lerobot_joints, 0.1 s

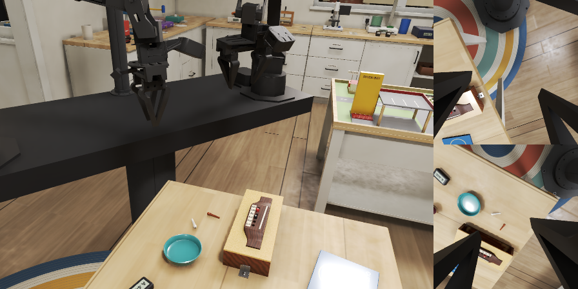R joints 50 13 88 -8 73 -27, 365 -145 982, 18 1 -98, -97 20 -17, 49. L joints 52 25 64 3 94 53, 342 96 1009, -8 1 -100, -2 100 2, 66. Camera 890 -382 1228, -71 53 -47, 58 81 4
{"right_j1.pos": 50.2, "right_j2.pos": 13.2, "right_j3.pos": 87.6, "right_j4.pos": -7.9, "right_j5.pos": 72.6, "right_j6.pos": -26.5, "right_grip.pos": 74, "left_j1.pos": 51.7, "left_j2.pos": 24.8, "left_j3.pos": 64.3, "left_j4.pos": 2.9, "left_j5.pos": 94.2, "left_j6.pos": 53.2, "left_grip.pos": 100}

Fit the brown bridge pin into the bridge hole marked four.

{"right_j1.pos": 49.3, "right_j2.pos": 15.7, "right_j3.pos": 89.8, "right_j4.pos": -9.4, "right_j5.pos": 65.2, "right_j6.pos": -46.6, "right_grip.pos": 70, "left_j1.pos": 51.7, "left_j2.pos": 24.8, "left_j3.pos": 64.3, "left_j4.pos": 2.9, "left_j5.pos": 94.2, "left_j6.pos": 53.2, "left_grip.pos": 100}
